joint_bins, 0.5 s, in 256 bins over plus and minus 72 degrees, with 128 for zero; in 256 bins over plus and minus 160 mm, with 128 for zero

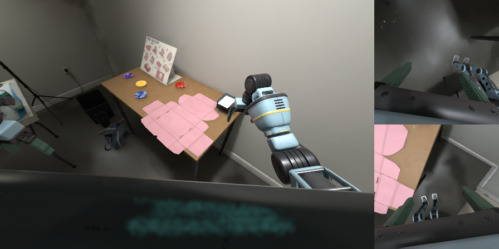R joints 54 11 -19 71 24 -113 15, 548 -240 947, 0 0 -100, 0 -100 0, 110. L joints 59 105 -57 120 96 -82 17, 262 520 1066, 0 0 -100, 0 -100 0, 110. Torso joints 519. Base. Camera 84 4 1439, 64 4 -76, 6 -100 0

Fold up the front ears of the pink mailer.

128 128 128 128 128 128 128 255 128 128 128 128 128 128 128 255 128 134 153 124
